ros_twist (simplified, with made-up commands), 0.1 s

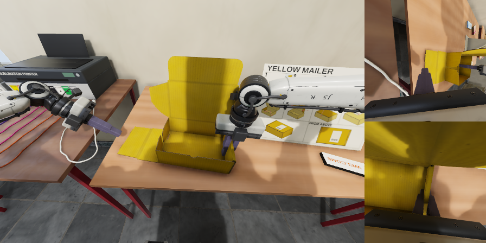R 425 -155 15, 1 0 -100, -13 -99 0, 9. L 484 286 40, 7 -68 -73, 11 -72 69, 0. Base. Camera 153 3 415, 74 3 -67, 4 -100 0

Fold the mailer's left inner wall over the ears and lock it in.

right_twist: {linear: {x: 0.009, y: -0.001, z: 0.000}, angular: {x: 0.09, y: -0.08, z: 0.00}}
right_gripper: {position: 0.004}
left_twist: {linear: {x: 0.026, y: -0.018, z: -0.053}, angular: {x: 0.00, y: 0.00, z: 0.00}}
left_gripper: {position: 0.000}
cmd_vel: {linear: {x: 0.000, y: 0.000}, angular: {z: 0.00}}
